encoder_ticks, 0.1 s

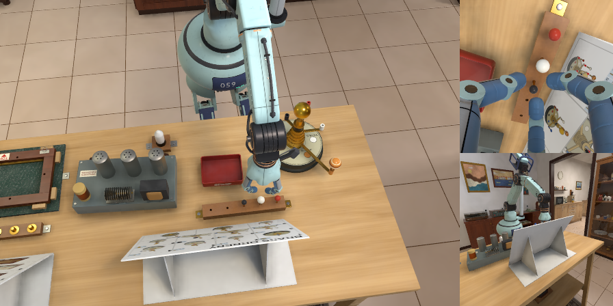R joints 6 35 82 2 55 13, 554 -53 127, 0 1 -100, 94 -34 -1, 26, tips 0 -21 146, 18 11 146, -18 10 146. Torso joints 257. Base. Camera 1021 -271 1128, -51 14 -85, 26 96 0
2112,2442,2980,2070,2675,2200,26,0,-21,146,18,11,146,-18,10,146,257,0,0,2048

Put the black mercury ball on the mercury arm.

2152,2478,2971,2066,2643,2163,27,0,-22,147,18,11,146,-18,11,146,257,0,0,2048
